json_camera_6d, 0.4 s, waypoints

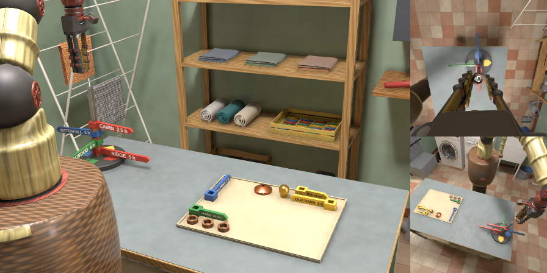R -435 -250 1727, 4 92 39, 42 -37 83, 32. Base. Camera 1619, -4 -92 -39
{"arm": {"position": [-0.435, -0.250, 1.727], "rotation": [-0.909, -0.125, 0.398, 0.415, -0.369, 0.831], "gripper": 0.032}, "base": [0.000, 0.000, 0.000]}

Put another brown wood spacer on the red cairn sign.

{"arm": {"position": [-0.416, -0.220, 1.731], "rotation": [-0.908, -0.126, 0.398, 0.416, -0.368, 0.831], "gripper": 0.029}, "base": [0.000, 0.000, 0.000]}
